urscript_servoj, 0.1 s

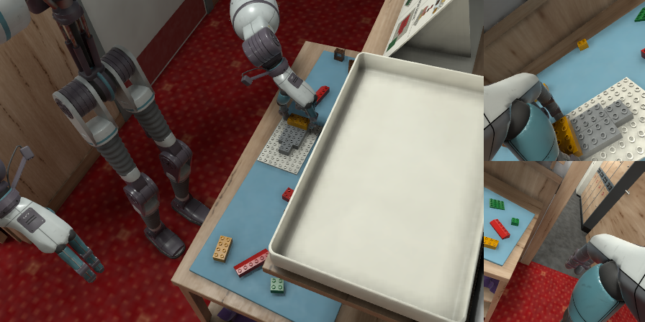R joints -32 66 31 136 50 -63 34, 428 -436 249, 1 1 -100, 100 1 1, 119, tips 21 -14 152, 30 130 154, 6 130 155. L joints 14 50 -34 121 13 -72 59, 524 264 57, 1 -1 -100, -99 -16 0, 39, tips 22 -18 153, 21 -99 155, 9 -56 78. Torso joints 566. Base. Camera 1047 -470 1096, -44 40 -80, 78 62 -12
servoj([-0.5644, 1.1495, 0.5389, 2.3711, 0.8645, -1.1042, 0.5924]) # right
rq_move(0) # right
set_thumb([0.021, -0.014, 0.152]) # right
set_index([0.030, 0.130, 0.154]) # right
set_middle([0.006, 0.130, 0.155]) # right
servoj([0.2476, 0.8658, -0.5915, 2.1169, 0.2332, -1.2508, 1.0232]) # left
rq_move(171) # left
set_thumb([0.022, -0.018, 0.153]) # left
set_index([0.021, -0.099, 0.155]) # left
set_middle([0.009, -0.056, 0.078]) # left
set_torso([0.566])
set_base([0.000, 0.000, 0.0000])

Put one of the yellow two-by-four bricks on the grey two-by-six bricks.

servoj([-0.5648, 1.1496, 0.5373, 2.3704, 0.8640, -1.1039, 0.5924]) # right
set_thumb([0.021, -0.013, 0.152]) # right
servoj([0.2491, 0.8678, -0.5901, 2.1223, 0.2391, -1.2579, 1.0219]) # left
rq_move(170) # left
set_thumb([0.022, -0.017, 0.153]) # left
set_index([0.021, -0.098, 0.154]) # left
